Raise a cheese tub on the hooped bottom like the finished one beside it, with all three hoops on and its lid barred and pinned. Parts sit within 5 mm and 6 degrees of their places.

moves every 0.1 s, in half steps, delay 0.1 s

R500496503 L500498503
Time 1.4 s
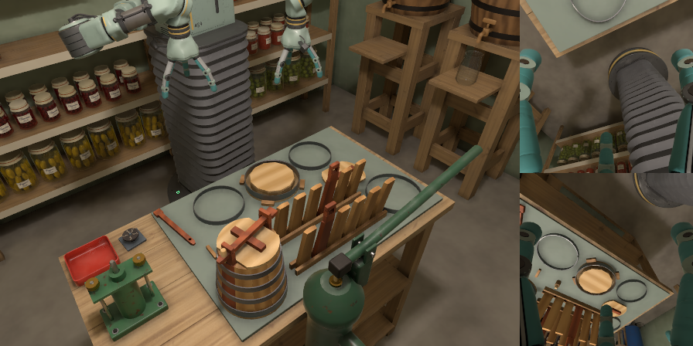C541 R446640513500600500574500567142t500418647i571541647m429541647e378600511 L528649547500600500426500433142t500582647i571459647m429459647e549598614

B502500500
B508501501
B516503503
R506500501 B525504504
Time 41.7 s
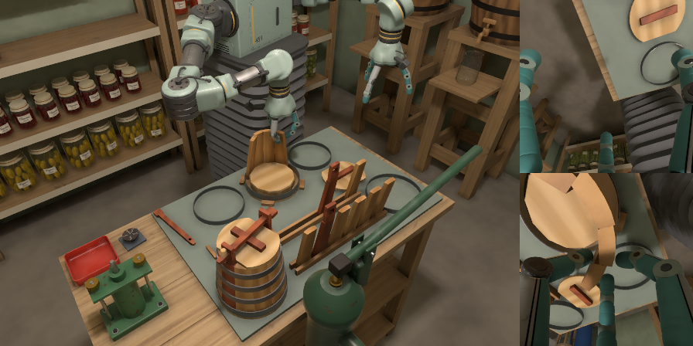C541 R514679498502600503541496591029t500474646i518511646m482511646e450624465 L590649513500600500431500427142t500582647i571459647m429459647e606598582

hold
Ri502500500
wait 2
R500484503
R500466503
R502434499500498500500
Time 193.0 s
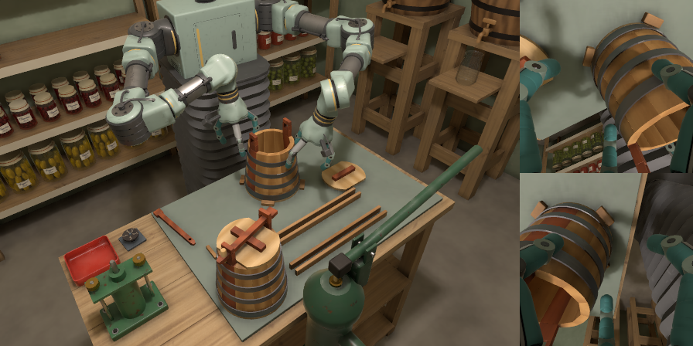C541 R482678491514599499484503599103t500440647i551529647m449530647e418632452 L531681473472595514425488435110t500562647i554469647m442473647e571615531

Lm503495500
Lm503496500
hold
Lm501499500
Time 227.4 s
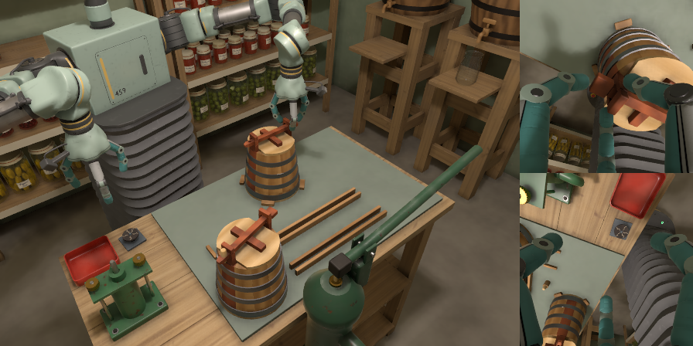C541 R411648413500600500451500587103t500441647i552530647m448530647e344606392 L522661493500600500510500401044t500530647i526485647m474485646e519599564

R629558541500474500500t500505500i491495500m509495500 L493424562
R633562542499472498500t500499500i498499500m502499500 L476436588
R634564544499472498500t500502500i496498500m504498500 L462450609e480482597
R636564546499472498500t500502500i498499500m502499500 L451466625e475492614
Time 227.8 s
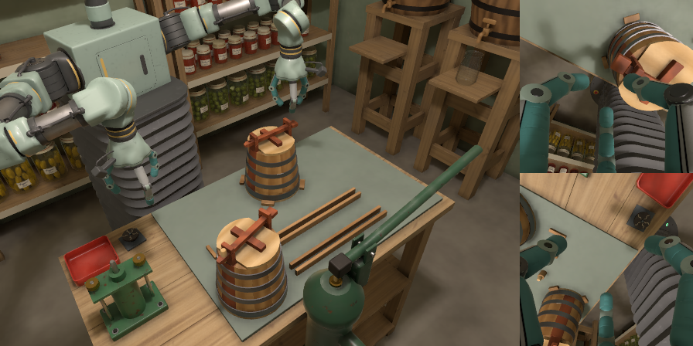C541 R433658419500600500438499579095t500443647i548527647m452528647e369611392 L520650504500600500510500401044t500530647i526485647m474485646e516593575

R636564546499472498500i496498500m504498500 L446474632
R636564543499472498500t500503500 L445478630
R636564543499470498500t500507500i496498500m504498500 L449480622
R636564540499470498500t500503500i496498500m504498500 L457484600
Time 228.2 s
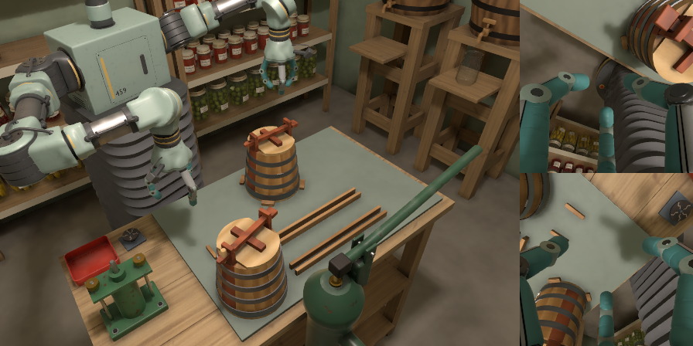C541 R454668426499600500427499569087t500447647i544525647m456526647e390615397 L513646524500600499510499401044t500530647i526485647m474485646e512594595

R636564540499470498500t500507500i496498500m504498500 L467486574
R635564541499472498500i496498500m504497500 L479490545
R634564540500472497500i496497500m504497500
R634564540500472497500t500505500i496497500m504497500 L493496508503500500500
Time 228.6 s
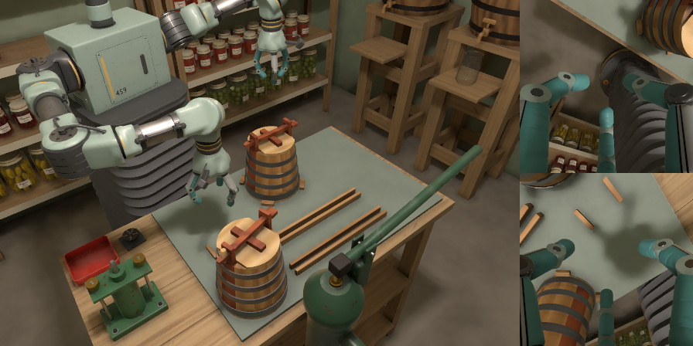C541 R472677431499600500419499558077t500453647i540523647m460523647e404619405 L509645533500600499510499401044t500530647i526485647m474485646e509597603

R631566539502472499500t500505500i495497500m505497500
R618572536499474498500t500505500i495498500m505498500
R602576532499478498500t500505500i495497500m505497500
R571574523499484498500t500505500i495497500m505497500 L496496501
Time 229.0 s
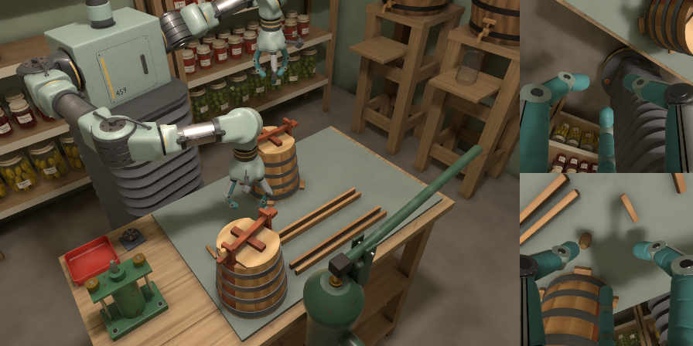C541 R494689437499600500410499545064t500459647i535520647m465520647e425625423 L509645534500600500511500401044t500530647i526485647m474485646e508597603

R544560514t500505500m504497500
R519540505t500505499i493496498m507496498
Rt500502500i498499500m502499500
Rt500501500
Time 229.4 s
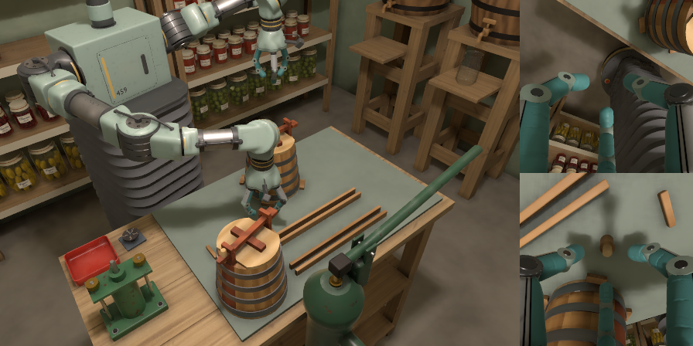C541 R500697439499600500409499541052t500465646i529517646m471517646e430629431 L509645534500600500511500401044t500530647i526485647m474485646e508596603

hold
Rm499501500
hold
hold
hold
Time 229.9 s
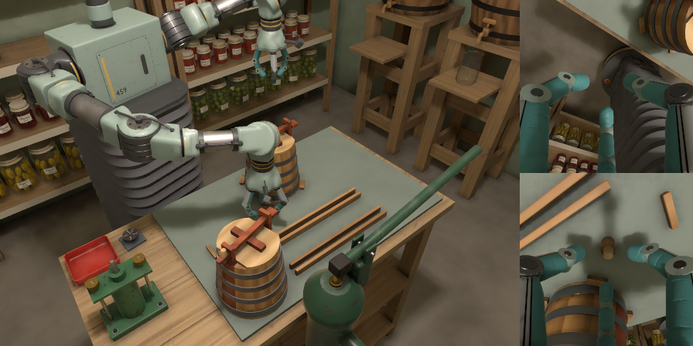C541 R500698439499600500409499541054t500465647i530517647m470517647e431630431 L509645534500600500511500401044t500530647i526485647m474485646e508596603

R494496499
R493496498
hold
R493496498
hold
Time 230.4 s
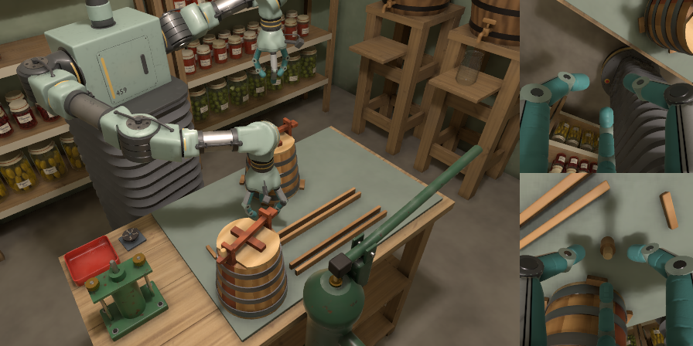C541 R500698439499600500409500541054t500465647i530517647m470518647e430630431 L509645534500600500511500401044t500530647i526485647m474485646e508596603

hold
hold
R496498501
Rt500504500i495497500m504498500
R496502501t500512500i489494500m511494500
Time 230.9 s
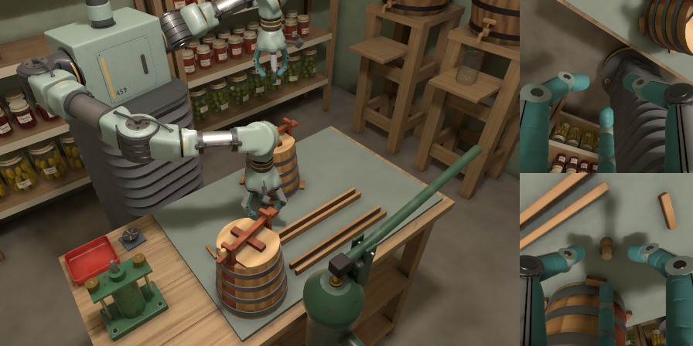C541 R500698439499600500409500541054t500465647i530517647m470518647e430630430 L509645534500600500511500401044t500530647i526485647m474485646e508596603

Rt500512500
R494504499t500503499i496498498m504498499
R494504499t500506498i491495496m508495497
R494506499t500502499i497498499m502499499
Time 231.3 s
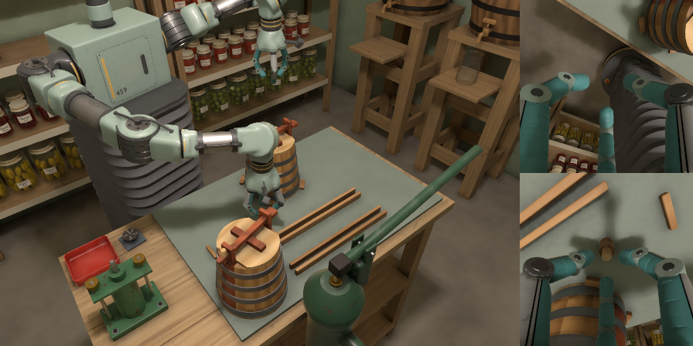C541 R500699439499600500409500541032t500475646i520512646m479512646e430630430 L509645534500600500511500401044t500530647i526485647m474485646e508596603

R494506499t500506499i494496498m506496498
R494506499t500507498i492495497m508495497
R496508501t500508497i490494496m510494496
R496514501t500498501i502502502m498501502
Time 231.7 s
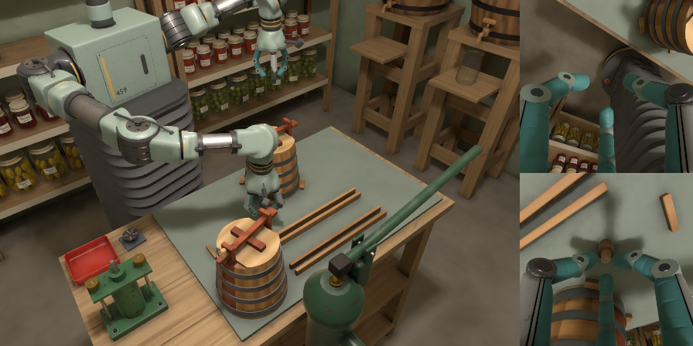C541 R500700438499600500409500541016t500482644i513507643m486508644e430631430 L509645534500600500511500401044t500530647i526485647m474485646e508596603

R496518501t500498503i504502504m497502504
R496520501t500505503i503502504m498501504
R497516500500498497500
R497510500t500505500i497498500m504498500
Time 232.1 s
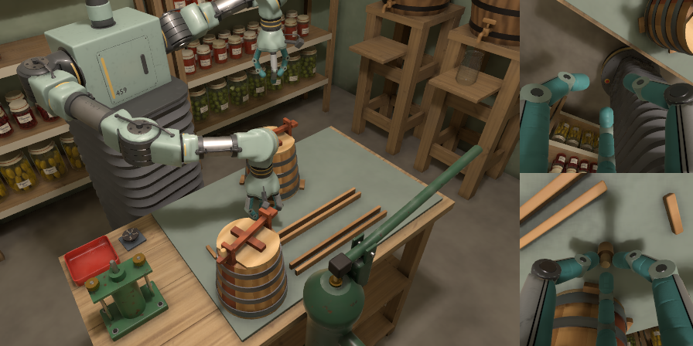C541 R499703438499600500409499541017t500485647i514508646m485509647e430633431 L509645534500600500511500401044t500530647i526485647m474485646e508596603

Rt500502500i496498500m505497500
R494500499500500500500t500503499i496498498m504498498
Rt500507497i492496496m508496496
Ri492496495m507496495
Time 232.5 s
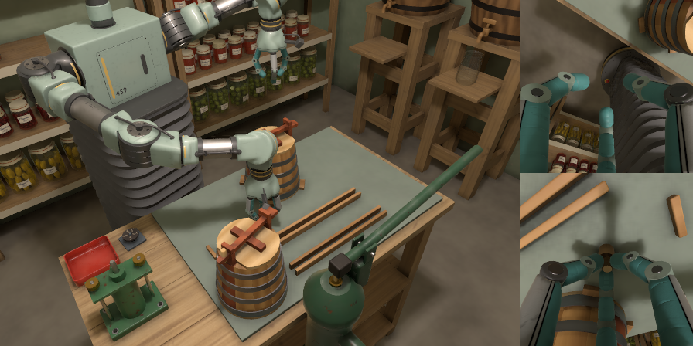C541 R500704438500600500408500540009t500489646i512507646m489506646e430634431 L509645534500600500511500401044t500530647i526485647m474485646e508596603

Rt500507497i492496496m508496496
R496494501i492495496
R496488501t500507497m509496496
R494476502i491495495m509495495
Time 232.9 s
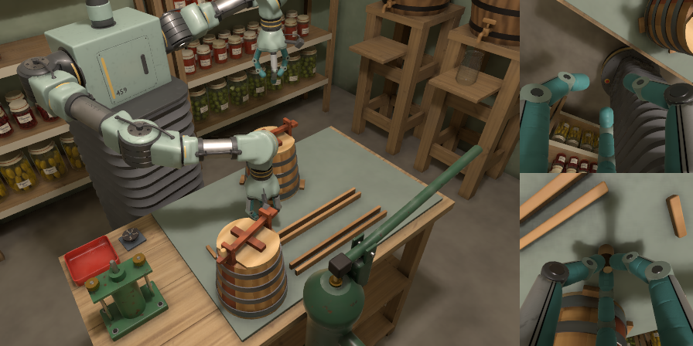C541 R500704438500600500409500540008t500490646i511506646m489506646e430634431 L509645534500600500511500401044t500530647i526485647m474485646e508596603

R491454505
R486432508e496470485
R472412520i492495496
R458400534
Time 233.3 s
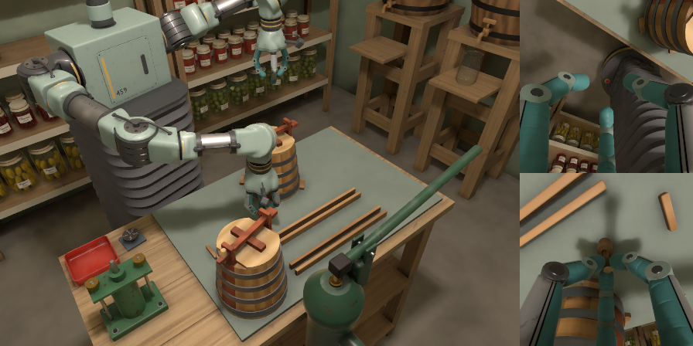C541 R499698439500600500409500541008t500490646i511506646m489506646e429631429 L509645534500600500511500401044t500530647i526485647m474485646e508596603

R445388546
R437384555i491495495
R438380564
R449378571
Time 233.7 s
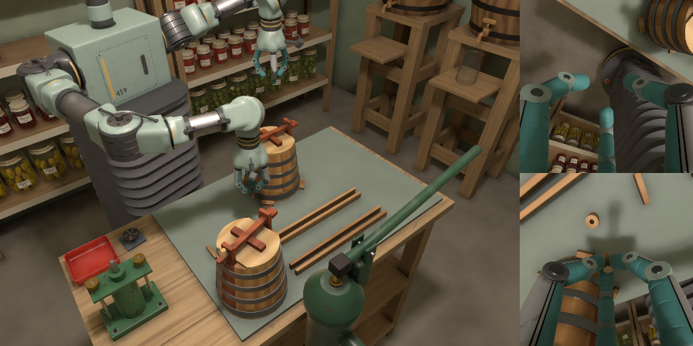C541 R490679447501600500409501540008t500490646i511506646m489506646e424620421 L509645534500600500511500401044t500530647i526485647m474485646e508597603

R467378577
R485378581
R501382586
R514390586500500500500
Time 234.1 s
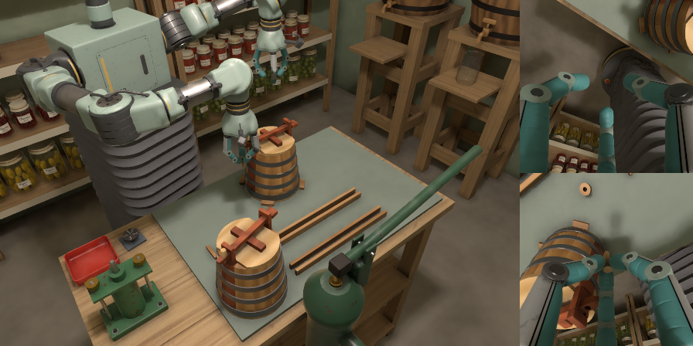C541 R487661459500600500409500540008t500490646i511506646m489506646e426608424 L509645534500600500511500401044t500530647i526485647m474485646e508597603

R519416579
R519446566
R513480546
R507502525
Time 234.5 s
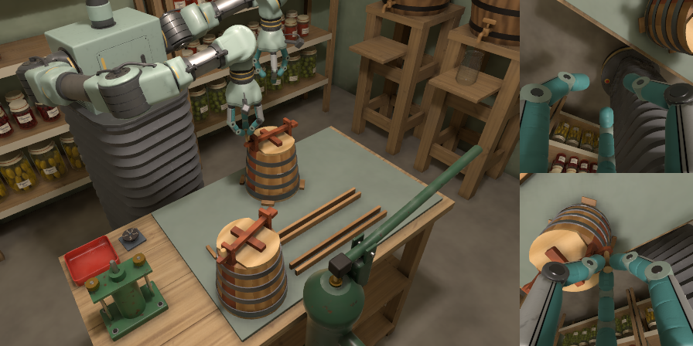C541 R490651469500600500409500540008t500490646i511506646m489506646e430601431 L509645534500600500511500401044t500530647i526485647m474485646e508597603

hold
hold
R496502501
Rt500508496m509496495
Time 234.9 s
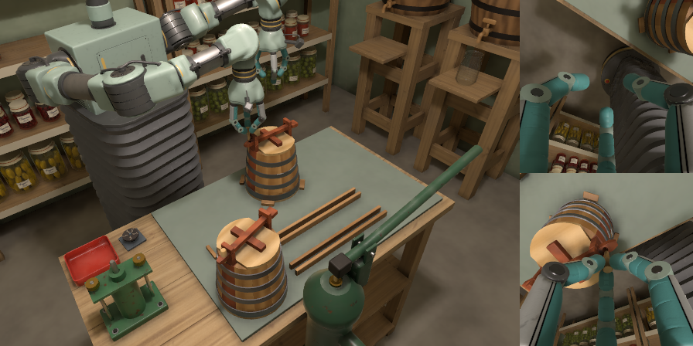C541 R491652471500600500409500541008t500490646i511506646m489506646e431601433 L509645534500600501511501401044t500530647i526485647m474485646e508596603

hold
hold
R499498498501500502500
R500498497502500503500
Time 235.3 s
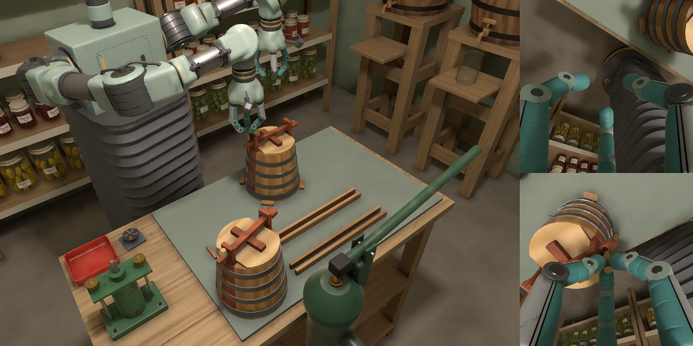C541 R491653471500600500409500540008t500490646i511507646m489507646e431602433 L509645534500600500511500401044t500530647i526485647m474485646e508597603

R502500499504500505500
R503502500505500506500
R503504500
R500508500
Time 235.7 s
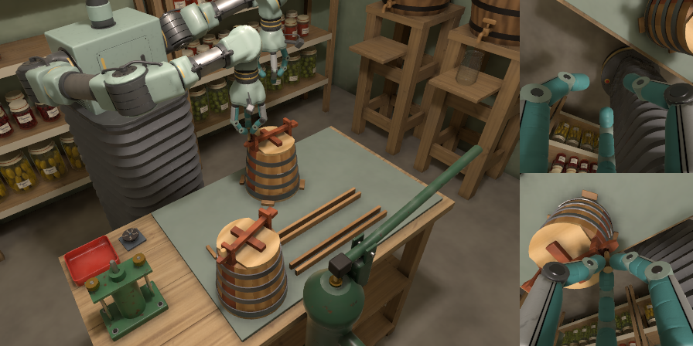C541 R492653471498600502409497540008t500490646i511507646m489507646e432602434 L509645534500600500511500401044t500530647i526485647m474485646e508596603

R497510500
R497512500
R496512498
R497510500t500506497i493496496m507497496e505518503
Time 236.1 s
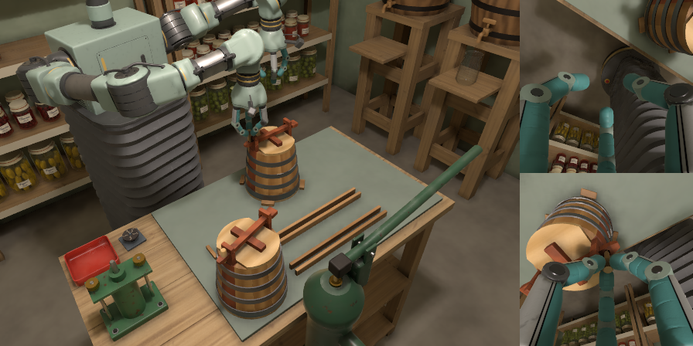C541 R492655471497600502409496540008t500490646i511507646m489507646e433603435 L509645534500600500511500401044t500530647i526485647m474485646e508596603

Rt500502499i497499499m502499499
Rt500499500i501500500m499500500
Rt500498500i502501500m498501500
Rt500496500i503501500m497502500
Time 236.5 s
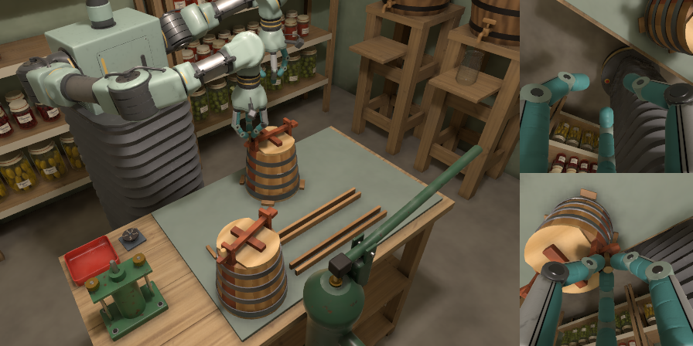C541 R492656471497600502409496540010t500489646i512507646m488507646e433605435 L509645534500600500511500401044t500530647i526485647m474485646e508597603

Rt500496500i503502500m497502500
Rt500495500
Ri501501500m499500500
hold
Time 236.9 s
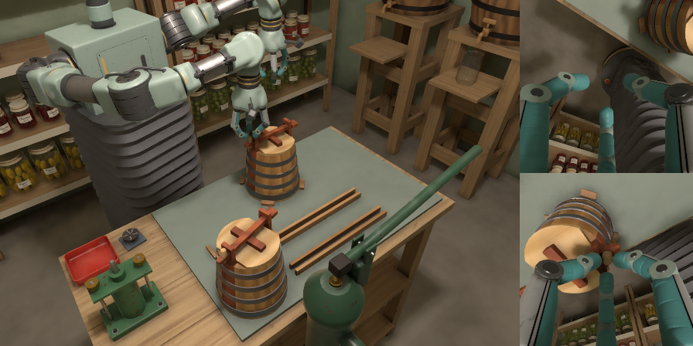C541 R492656471497600502409496540018t500484646i515509646m485509646e433605435 L509645534500600500511500401044t500530647i526485647m474485646e508597603

hold
R494496499
hold
Rt500499500i501500500
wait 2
R497486500
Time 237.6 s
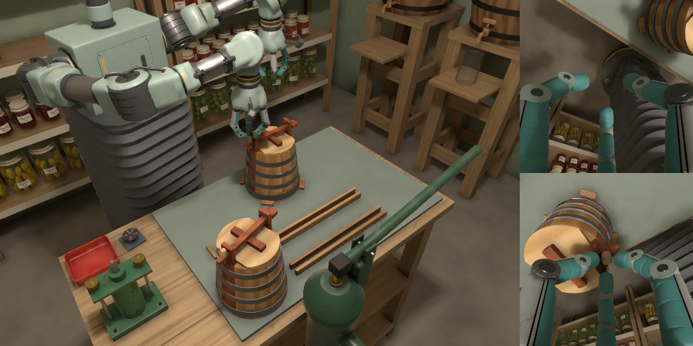C541 R492656471497600502409496540020t500482646i516509646m485509646e433605434 L509645534500600500511500401044t500530647i526485647m474485646e508597603

R494472502
R483452508
R467436516t500495500i504502500m495503500
R437436530t500487500i511507500m488507500
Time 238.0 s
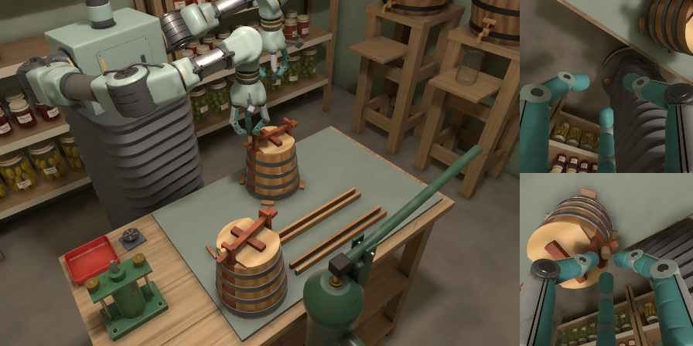C541 R491652471497600502409496540020t500482646i516509646m485509646e432603435 L509645534500600500511500401044t500530647i526485647m474485646e508597603

R410444544t500481500i517510500m483510500
R387458557
R375468561i509505500
R372476563e487510477
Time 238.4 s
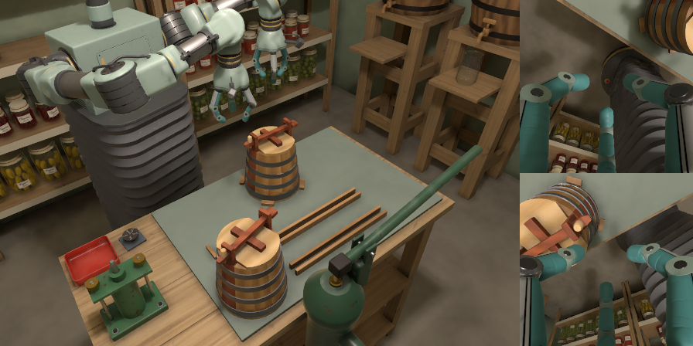C541 R477644479497600502409497540057t500463646i532519646m468518646e428598430 L509645534500600500511500401044t500530647i526485647m474485646e508597603

R378480561
R397484551
R423488538
R451492521
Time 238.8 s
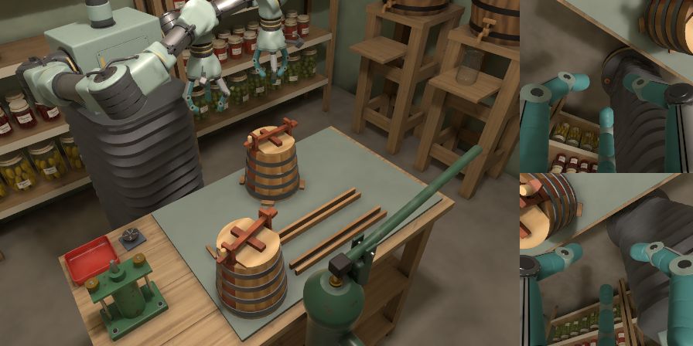C541 R462641487497600502409497540060t500462646i533519646m467519646e427599428 L509645534500600500511500401044t500530647i526485647m474485646e508596603

R473494511
hold
hold
hold
R497506490502500499500 L506504495498500501500
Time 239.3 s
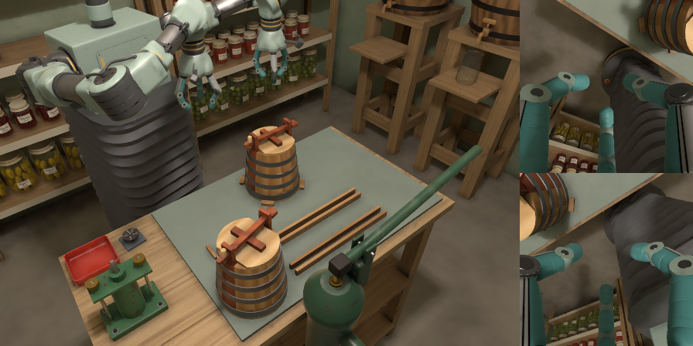C541 R457641489497600502409496541060t500462646i533519646m467519646e427599428 L509645534500600500511500401044t500530647i526485647m474485646e508596603

R500516477503500498500t500495500i504502500m496502500 L521512488498500504500t500504500i504498500m497498500
R504536451505500493500t500487500i511506500m489507500 L545530477496500508500t500513500i511494500m489494500
R511554430508500488500t500479500i518510500m482511500 L568544464494500512500t500520500i518490500m483490500
R520568413512502486500t500479500i518511500m481511500 L583558450493500513500t500525500i522487500m478487500
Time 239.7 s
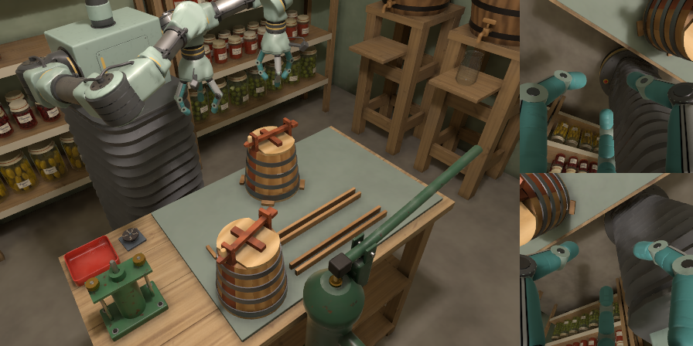C541 R458644485498600504409497540074t500454646i539522647m462522646e425601425 L513647532497600499511500401058t500538647i532482647m468482646e509597602

R529578408512502483500m487507500 L587566439491500515500t500522500i520488500m480488500
R543582415512502483500t500494500i507504500 L578570428491498515500
R554586427512502483500 L567572417490498516500
R571584444512502483500 L548572406490498516500
